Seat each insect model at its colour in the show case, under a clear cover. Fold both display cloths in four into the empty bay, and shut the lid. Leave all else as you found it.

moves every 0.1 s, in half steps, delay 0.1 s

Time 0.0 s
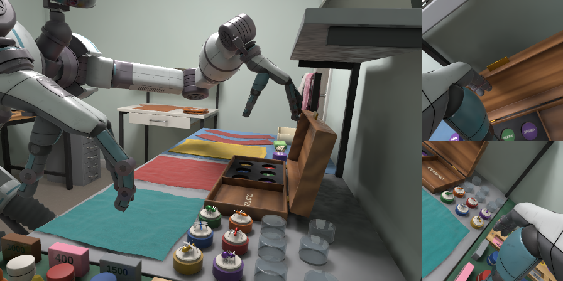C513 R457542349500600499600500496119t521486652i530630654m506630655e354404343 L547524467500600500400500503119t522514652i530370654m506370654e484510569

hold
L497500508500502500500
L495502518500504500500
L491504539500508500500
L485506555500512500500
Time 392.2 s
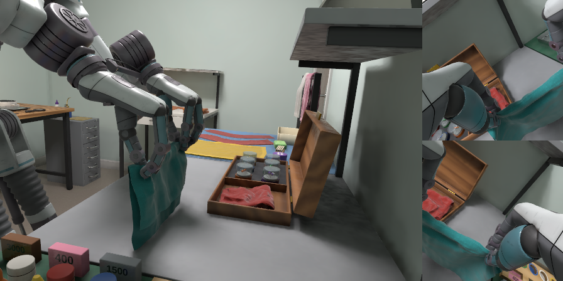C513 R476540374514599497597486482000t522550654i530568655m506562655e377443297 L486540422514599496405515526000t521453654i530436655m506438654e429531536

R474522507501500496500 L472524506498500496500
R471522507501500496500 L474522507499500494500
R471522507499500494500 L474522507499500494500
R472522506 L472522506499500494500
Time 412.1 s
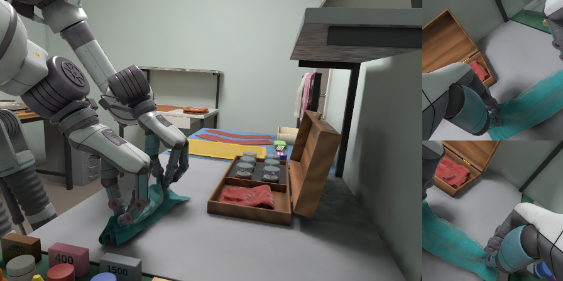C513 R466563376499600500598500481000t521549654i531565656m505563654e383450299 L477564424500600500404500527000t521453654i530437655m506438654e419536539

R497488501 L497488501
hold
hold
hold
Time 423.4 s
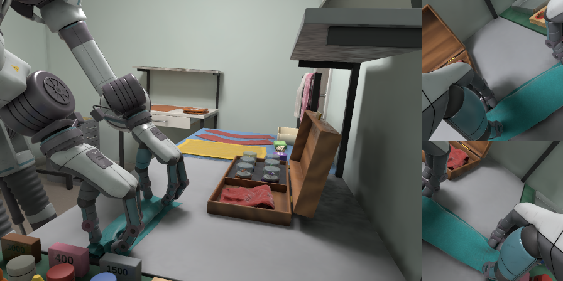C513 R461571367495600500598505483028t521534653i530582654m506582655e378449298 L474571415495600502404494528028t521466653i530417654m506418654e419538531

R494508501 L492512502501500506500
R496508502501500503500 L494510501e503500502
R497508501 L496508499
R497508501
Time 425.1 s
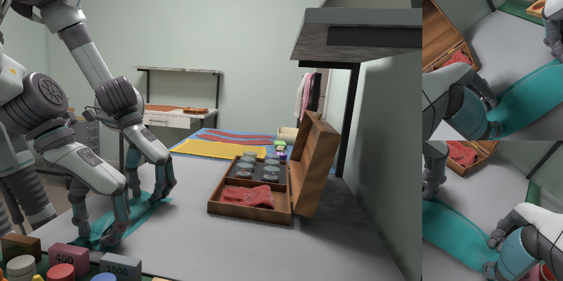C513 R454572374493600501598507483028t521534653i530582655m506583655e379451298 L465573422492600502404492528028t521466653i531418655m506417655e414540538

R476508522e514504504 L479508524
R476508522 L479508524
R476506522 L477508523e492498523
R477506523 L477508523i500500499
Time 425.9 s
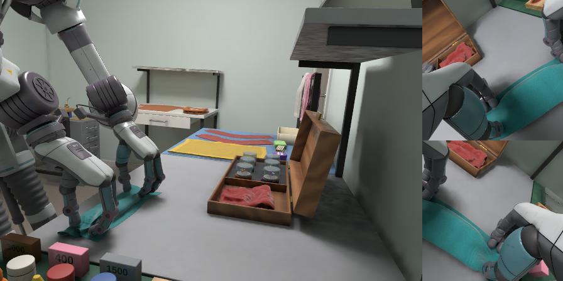C513 R445573383492600501598508483028t521534653i530582655m506582654e381453299 L457573431492600502404492528028t521466653i530418654m506418654e409540547

R477506521 L477506521
R476506522m499500500 L477506523
R476506522 L477506523
R476506522 L477506523
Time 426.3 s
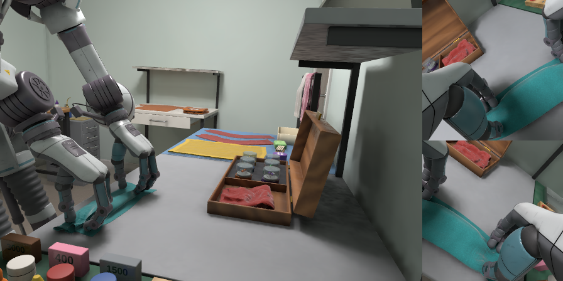C513 R441573387492600501598508483028t521534653i530582655m506582654e382455299 L452573435492600502404492528028t521466653i530418654m506418654e406541551

R478506522i499501500 L478506522
R480506520 L480506520
R482506517 L483506515
R488506511 L487506513
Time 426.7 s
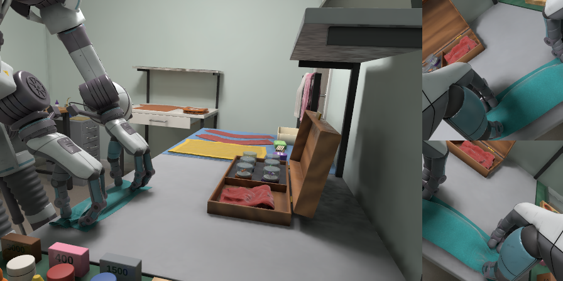C513 R437573391492600501598508483028t521534653i529583654m506582654e384457300 L448573439492600502404492528028t521466653i530417654m506418654e402541556

R494506506i501500501
R496506502
hold
Li500500501m501499501
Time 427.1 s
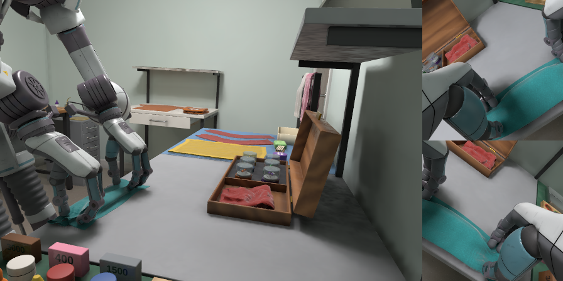C513 R435573393492600501598508483028t521534653i529582655m506582654e384458301 L447573440492600502404492528028t521466653i530418654m506418654e401541557

hold
R496508502 L496506502
R493508503 L493508503m500499500
R489508502i501500500 L491508503e499498504
R483508503499500504500 L485508504502500504500e498498506
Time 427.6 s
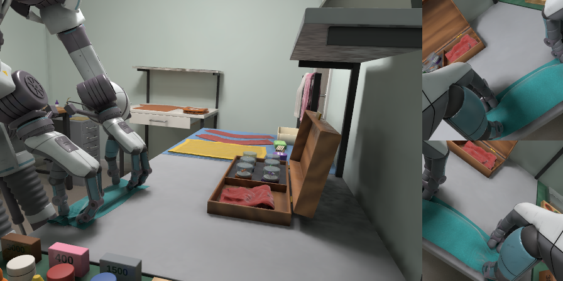C513 R435572393493600501598508483028t521534653i530582655m506582654e384458301 L446573441492600502404492528029t521466653i530418655m506417655e401541557

R481506504 L481508507m499500500e494500506
R479506506 L478508507e489504505
R478506505499500504500 L476508508502500504500i500501499e489504505
R477506506501500506500 L476508508m500501500
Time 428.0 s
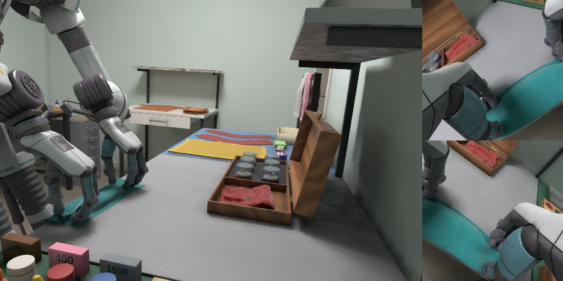C513 R431573394492600501598509483028t521534653i530582655m506582654e384458301 L443573442492600502404491528029t521466653i530418655m506417655e400540559

R477506506i500501500 L477506506502500504500
R478506507e506502502 L478506505
R479506506i499501500 L478506505502500504500i500499500
R479506506499500504500 L478506507
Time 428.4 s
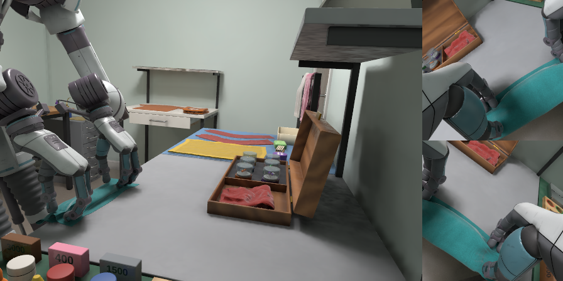C513 R427572395490600502598510483028t521534653i530583655m506582654e383458300 L439573443490599503405490528028t521466653i530419654m506418654e398541560

R481506504 L481506507i500499501m500499500
R486506503 L485506504501500503500
R490506501501500503500 L491506503
Ri500499500
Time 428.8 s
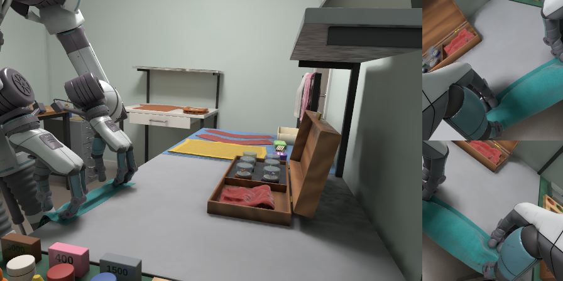C513 R424572396489599501598511483028t521534653i529583655m506582654e383459301 L435573444489599503405489528028t521466653i530418655m506417654e396541560

Rm501500500
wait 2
Ri501500500
Lm500500501
R497506501500500500500m499500501 L494508501
R493506503499500497500i500501500 L492508502500500500500
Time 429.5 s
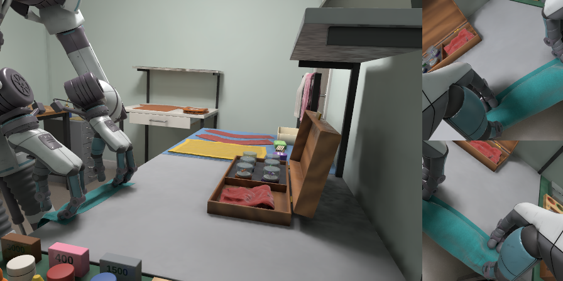C513 R424573396489599502598511483027t521534653i530581654m507582654e383459300 L435573444489599503405489528028t521466653i530418655m506417655e396542561

R489508502499500494500 L485508504498500496500m501500500
R486508503499500494500m500501500 L482508505497500493500
R487508501499500494500i500501501 L482508505499500494500
R489508502499500494500 L486508503501500496500
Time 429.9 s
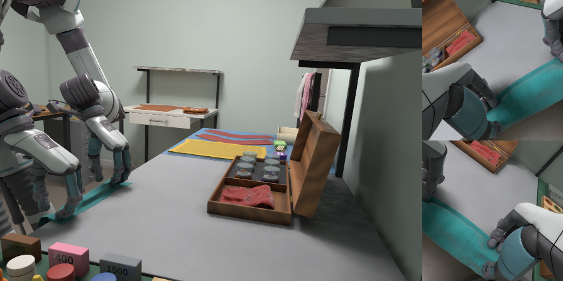C513 R422573396493600501598507483028t521534653i530582654m506582654e382460301 L433573445493600501404493528028t521466653i530418655m506418655e394542562

hold
L496508499m499500500
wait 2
R501506498 L503506499m500499500
R508506496 L508506498i500500499
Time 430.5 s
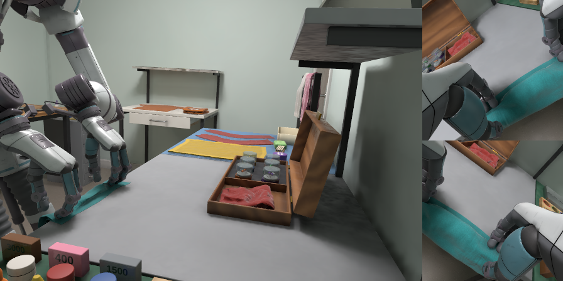C513 R422573397496600501598504483028t521534653i530583655m506582654e382461301 L432573445495600501404495528028t521466653i530418655m506418654e392542563

R518506495501500503500 L518506495e517496497
R524506492499500504500 L526506493501500503500
R532506492m500501501 L532504492
R532506492501500503500 L532504492501500503500i501497501
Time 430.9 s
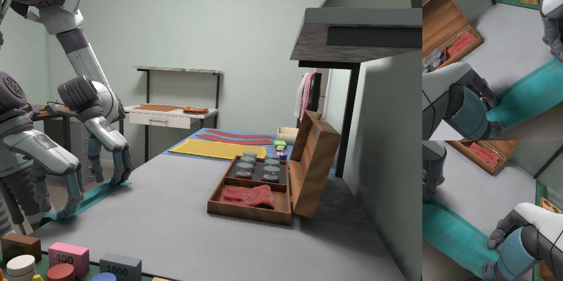C513 R424573396495600501598505483027t521534653i530580654m506582654e382460301 L434574444495600502404494528027t521466653i530419653m506419654e395541562

R532506492501500503500 L532504492501500503500
R530506491501500503500i500505501m500502501 L532504492501500503500i500497502m500497502
R532506492501500503500m500503501e515492503 L533504493501500503500i500496502
R532506492501500503500i499506501e518492502 L533504493501500503500
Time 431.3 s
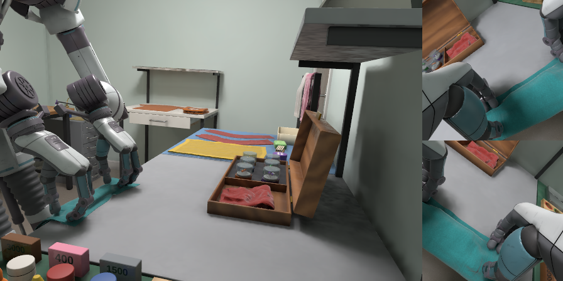C513 R430573395493600501598507483026t521534653i530580654m506581654e384459301 L440573443493600502404493528027t521466653i530419654m506419654e398541560

R534506492501500503500 L533506493
R532506492m500503501 L532506492501500503500m500498501
R534506489i500506501 L533506493i500495501
R533506490i501505501 L532506492m500497501e520492492
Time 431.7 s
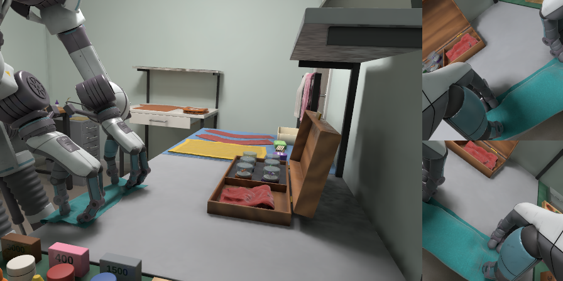C513 R436573394492600501598508483027t521534653i529581654m506582654e386458301 L446573441492600502404492528027t521466653i530419655m506418655e401541558

R533506490i501505501 L530506494
R532506492 L533506493i500495501
R533506490 L533508493
R532506492 L532508492
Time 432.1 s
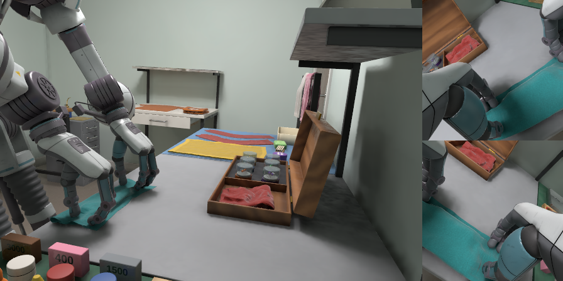C513 R442573392492600501598508483028t521534653i530583654m506583655e388457301 L452573440492600502404492528028t521466653i530418655m506417655e405539557

R533506490 L532508492
R533506490 L533506493m499497500
R533508490 L533506493
R532506492 L533508493
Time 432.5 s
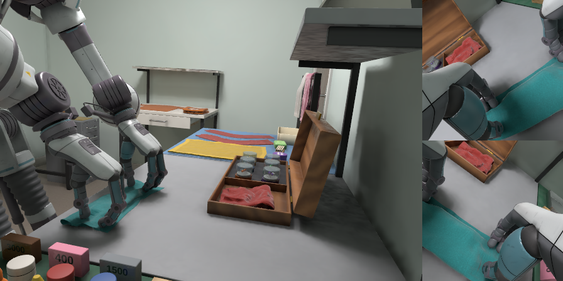C513 R448573391492600501598508483028t521534653i530583654m506583655e389457302 L458573439492600502404492528029t521466653i530418655m506417655e408539554

R532506492e518496505 L532508492
R533508490 L532506495m500500501e520492492
R533508490m499502501 L533506493
R533506490 L535506494m501500501
